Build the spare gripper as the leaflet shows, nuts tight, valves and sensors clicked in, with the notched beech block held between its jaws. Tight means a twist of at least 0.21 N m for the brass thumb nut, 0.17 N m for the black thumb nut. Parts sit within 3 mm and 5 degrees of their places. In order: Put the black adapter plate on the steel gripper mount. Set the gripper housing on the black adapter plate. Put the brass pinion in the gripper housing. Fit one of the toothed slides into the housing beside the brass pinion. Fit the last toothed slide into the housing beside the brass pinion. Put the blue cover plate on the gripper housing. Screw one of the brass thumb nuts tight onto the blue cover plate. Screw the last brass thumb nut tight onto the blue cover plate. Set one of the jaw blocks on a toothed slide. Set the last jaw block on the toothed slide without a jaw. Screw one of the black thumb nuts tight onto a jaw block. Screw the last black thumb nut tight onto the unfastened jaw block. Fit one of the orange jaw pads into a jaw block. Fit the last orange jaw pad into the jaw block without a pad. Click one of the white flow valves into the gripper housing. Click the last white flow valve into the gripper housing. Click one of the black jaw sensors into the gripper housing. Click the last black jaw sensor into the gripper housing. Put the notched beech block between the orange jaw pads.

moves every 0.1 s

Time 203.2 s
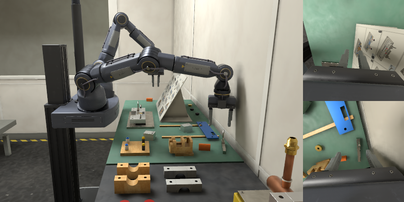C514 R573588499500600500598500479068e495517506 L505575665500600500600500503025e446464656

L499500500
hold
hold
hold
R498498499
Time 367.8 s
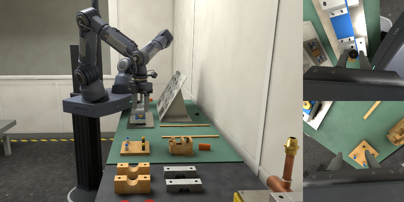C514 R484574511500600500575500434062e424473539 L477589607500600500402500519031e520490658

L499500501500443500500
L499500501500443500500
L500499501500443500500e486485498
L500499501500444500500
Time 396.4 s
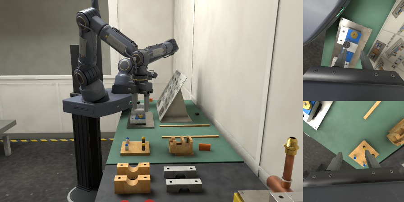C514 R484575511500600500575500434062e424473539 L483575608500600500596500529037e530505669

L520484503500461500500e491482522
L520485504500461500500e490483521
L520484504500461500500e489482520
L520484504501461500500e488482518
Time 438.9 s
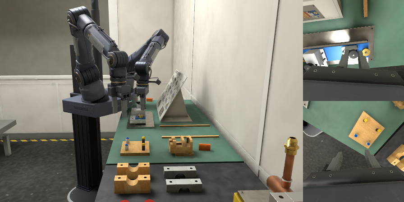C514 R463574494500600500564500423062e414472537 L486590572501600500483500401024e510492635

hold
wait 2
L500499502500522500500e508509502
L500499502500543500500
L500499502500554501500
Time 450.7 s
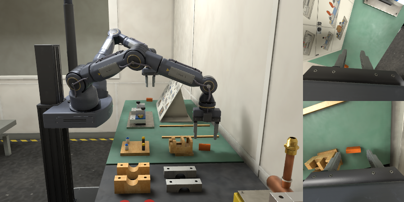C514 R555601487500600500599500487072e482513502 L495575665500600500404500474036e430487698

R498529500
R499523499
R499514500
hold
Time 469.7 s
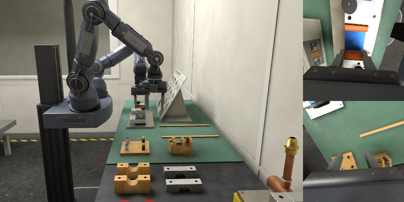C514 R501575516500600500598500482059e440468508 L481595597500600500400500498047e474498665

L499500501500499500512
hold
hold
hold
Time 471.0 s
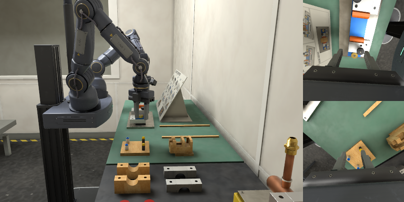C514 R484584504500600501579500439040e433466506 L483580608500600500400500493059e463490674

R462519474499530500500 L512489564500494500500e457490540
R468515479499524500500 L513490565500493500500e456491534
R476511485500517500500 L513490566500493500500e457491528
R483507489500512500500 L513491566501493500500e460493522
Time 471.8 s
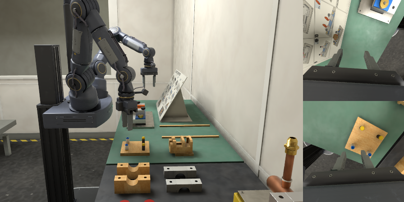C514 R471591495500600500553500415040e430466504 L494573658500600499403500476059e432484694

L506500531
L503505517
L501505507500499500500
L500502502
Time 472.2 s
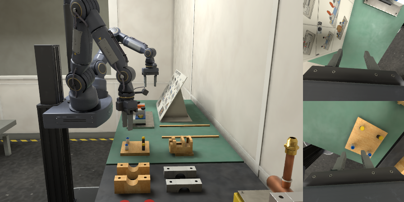C514 R471590495500600500553500415040e430466504 L495574665500600500404500473059e430485696

L499500500
hold
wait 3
R499500501 L498499499
hold
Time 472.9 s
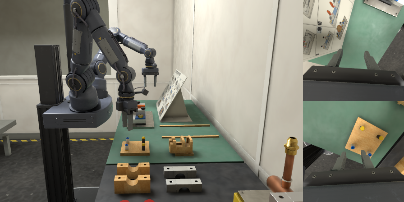C514 R471591496500600500553500415040e430466504 L495575665500600500404500473059e430485696

hold
hold
R498511500
R498523501
R499530501
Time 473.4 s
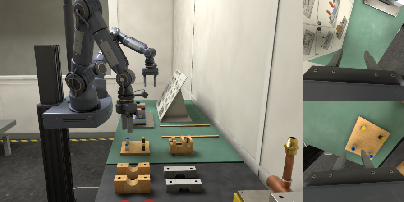C514 R470595496500600500553500415040e434467503 L495575665500600500404500473059e430485696

R499529501
R499526500
R499519500
R499510500
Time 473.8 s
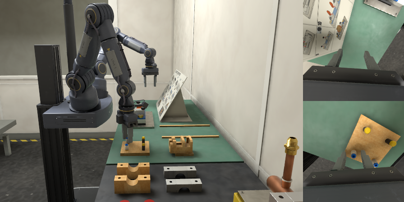C514 R471606496500600500553500415040e445473501 L495575665500600500404500473059e430485696

R499503500
hold
hold
R499499500500500500460
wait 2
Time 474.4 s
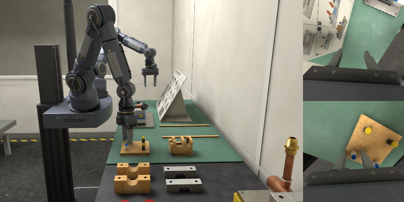C514 R470607496500600500553500415040e446474501 L495575665500600500404500473059e430485696

hold
hold
hold
hold
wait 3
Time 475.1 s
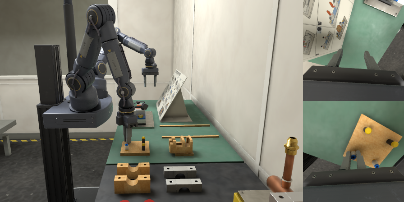C514 R470607496500600500553500415015e446474501 L495575665500600500404500473059e430485696

R500487500 L495499509500498499500
R500473500 L490499519500496499500
R499455500 L484499531500494500500
R498444503 L482500537500493500500
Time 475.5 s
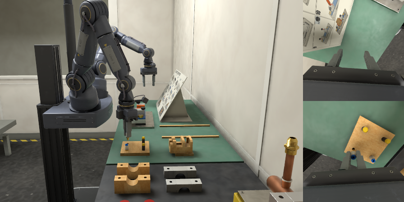C514 R471600496500600500553500415015e436468503 L493574670501600500405501470059e424483696

R499442516500501500500 L483500537500493500500
R499451531500504500500 L485500531500494500500e482496500
R499469548500506501500 L489499523500495500500e487498501
R498487561500508501500 L492499516
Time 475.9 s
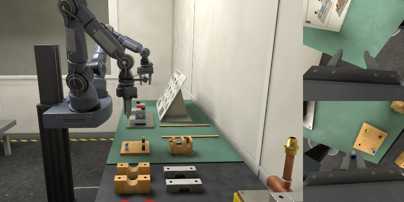C514 R471578504501600500550499413015e416462508 L486575684500600500408500461059e416481696

R498498567500508500500 L496499508501498500500
R498500568501509500500
R498500568501509500500 L499499500500500500500
R497500570501509500500
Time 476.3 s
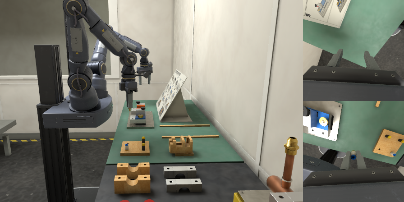C514 R470576531500600499539499408015e422462510 L485575687500600500409500458059e415480695

R497501569501508500500
R498501569501509500500
R498501570501509500500
R498500570501509500500
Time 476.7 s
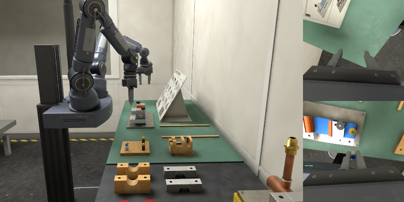C514 R470577562501600499526499403015e435462520 L485575687500600500409500459059e415480695

R497500570501509500500
R498500568501509500500
R498500568501509500500
R498502568501508500500
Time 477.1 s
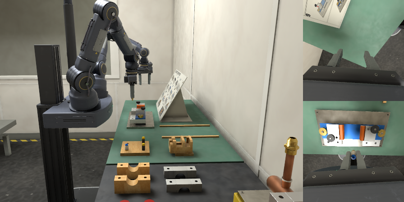C514 R469576591500600499513499401015e446464540 L485575687500600500409500459059e415480695

R498511562501508500500
R498522554501507500500
R499532535501505500500
R499537516
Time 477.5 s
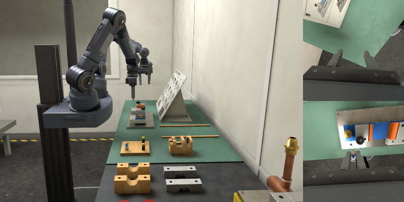C514 R469584613500600499504499400015e452471560 L485575687500600500409500459059e415480695

R499533504
R499524500
R499512499
hold
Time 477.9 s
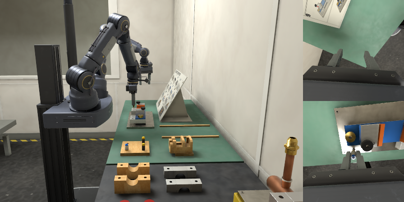C514 R469594614500600499503499400015e455476567 L485575687500600500409500459059e415480695

hold
R500499499
hold
R500501499
R499502498
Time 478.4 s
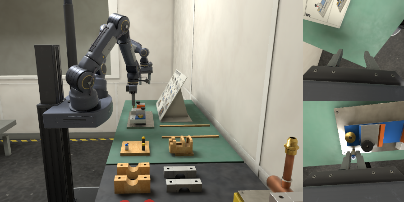C514 R469595614500600499504499400015e455476567 L485575687500600500409500459059e415480695

R499504498
R499504499
R499505499
R499505499
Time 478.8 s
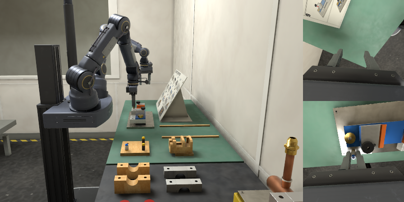C514 R469597614500600499503499400015e455477568 L485575687500600500409500459059e415480695

R499505499
R499505499
R499505499
R499504499
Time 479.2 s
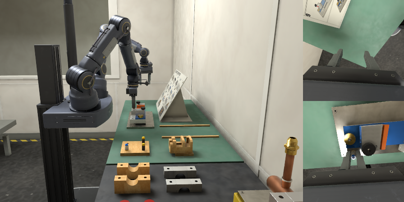C514 R469599614500600499504499400015e456478569 L485575687500600500409500459059e415480695

R499499499
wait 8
R498498500500500500515
R498498500500500500510
hold
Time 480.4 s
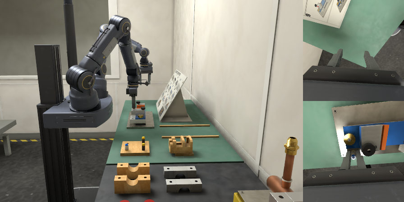C514 R469599614500600500504500400015e456478569 L485575687500600500409500459059e415480695

hold
hold
R500500498
hold
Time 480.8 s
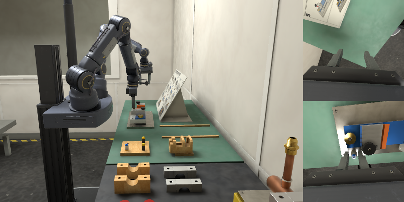C514 R469599614500600500504500400025e456477569 L485575687500600500409500459059e415480695

hold
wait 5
R499499498
hold
hold
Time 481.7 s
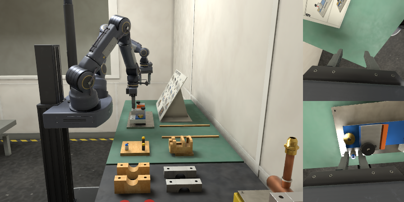C514 R469599614500600500504500400025e456477569 L485575687500600500409500459059e415480695

hold
R499487499
R499475497
R499464486
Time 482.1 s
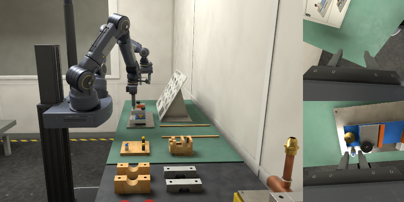C514 R469594614500600500504500400025e454475566 L485575687500600500409500459059e415480695

R500461472
R500473454
R500489440
R500499433
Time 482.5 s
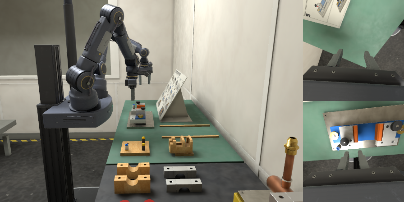C514 R469583597500600500504500400025e449467548 L485575687500600500409500459059e415480695

R500500433
R500501432
R500501433
R500501434
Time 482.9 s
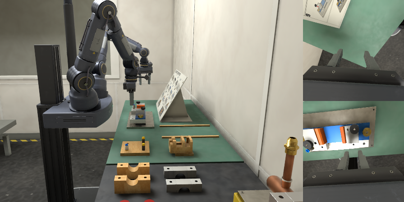C514 R470584570500600500504500400025e443463529 L485575687500600500409500459059e415480695

R500501434
R500501433
R501501433
R501501433
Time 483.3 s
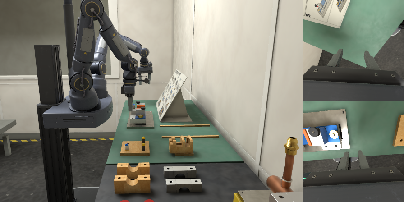C514 R470584546500600500504500400025e433463515 L485575687500600500409500459059e415480695

R501501433
R501500433
R501500432
R501501432
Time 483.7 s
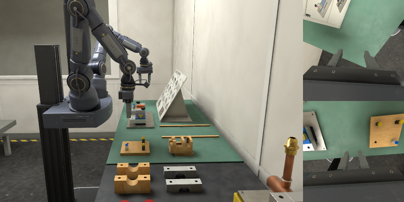C514 R471585516500600501504501400025e425463508 L485575687500600500409500459059e415480695

R501501434500500500515
R501501435
R501501437
R500503446
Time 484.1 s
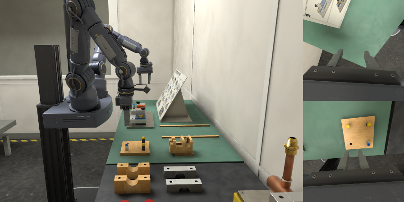C514 R471585490500600501503501400025e426465505 L485574687500600500409500459059e415480695

R500506458
R500511474
R500514489
R499510497
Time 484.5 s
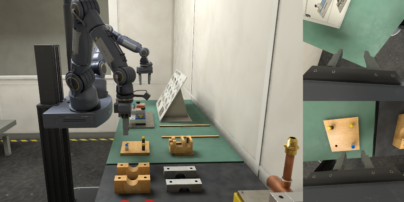C514 R471590478500600501504501400040e432468501 L485574687500600500409500459059e415480695

hold
hold
hold
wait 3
R500500501
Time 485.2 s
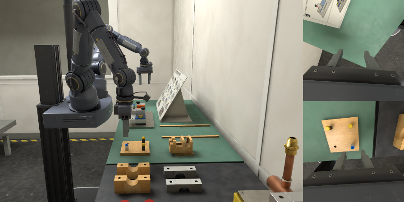C514 R471590478500600500504500400040e432468501 L485574687500600500409500459059e415480695

hold
hold
hold
R498511501
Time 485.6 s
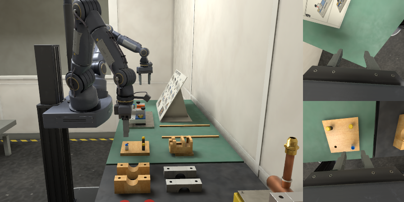C514 R471591478500600500504500400040e432468501 L485574687500600500409500459059e415480695

R498523501
R499531501
R499529501
R499525501
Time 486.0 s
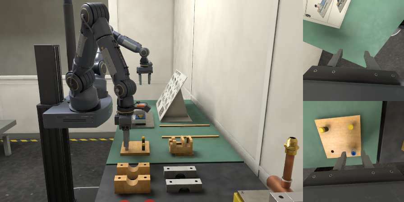C514 R471603478500600501504501400040e441473497 L485574687500600500409500459059e415480695

R499519500
R499511500
R499504500
hold
hold
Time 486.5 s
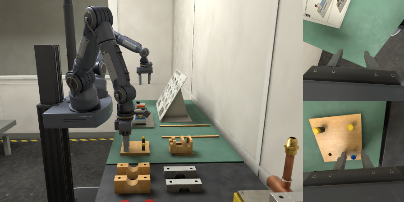C514 R471607478500600500504500400040e445476495 L485574687500600500409500459059e415480695

R499499500500500500460
hold
hold
hold
hold
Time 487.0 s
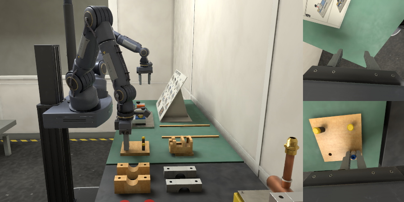C514 R471607478500600500504500400016e445476495 L485574687500600500409500459059e415480695

hold
hold
hold
R499489500
R499479501
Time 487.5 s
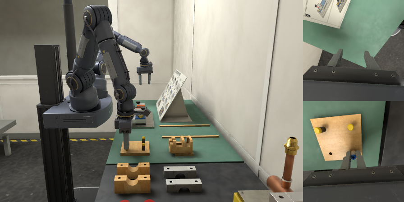C514 R471604478500600500503500400015e444475495 L485574687500600500409500459059e415480695

R499472506
R499474514
R500479530
R499487544
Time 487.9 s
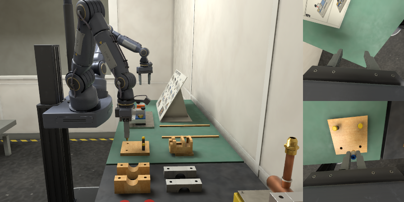C514 R471595487500600500504500400015e436469501 L485574687500600500409500459059e415480695

R499492555
R499494561500500500500
R499495564
R498496563
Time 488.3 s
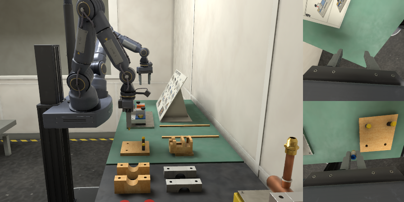C514 R471592512500600499504499400015e434465509 L485574687500600500409500459059e415480695

R499496563
R499495563
R499495562
R498496563
